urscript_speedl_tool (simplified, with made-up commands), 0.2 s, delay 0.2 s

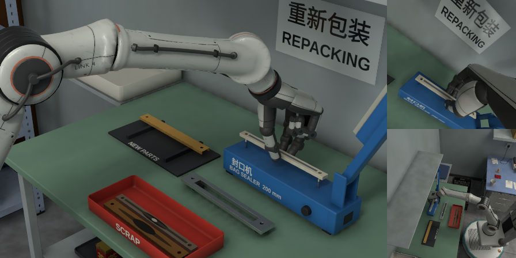R 195 689 1165, 3 100 -1, 77 -2 64, 13, tips 21 48 176, 34 82 178, 9 83 178, -15 61 80, -31 60 72. Base. Camera 791, 0 48 88, 100 0 0

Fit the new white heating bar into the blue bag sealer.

speedl(in_tool([-0.003, -0.003, 0.020, 0.00, 0.00, 0.00]), a=5)
rq_move(255)
set_thumb([0.000, 0.000, 0.000])
set_index([0.000, 0.000, 0.000])
set_middle([0.000, 0.000, 0.000])
set_ring([0.000, 0.000, 0.000])
set_little([0.000, 0.000, 0.000])
set_base([0.000, 0.000, 0.00])
